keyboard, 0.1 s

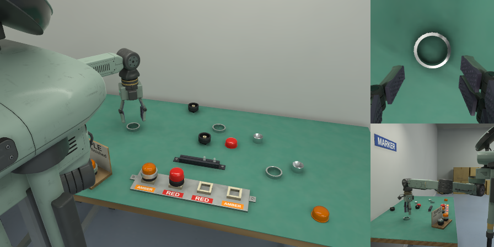R -207 651 1105, 0 100 -1, 94 0 34, 68. Base. Camera 716, 0 52 85, 100 -1 0

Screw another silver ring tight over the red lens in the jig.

> a2 f3 w3
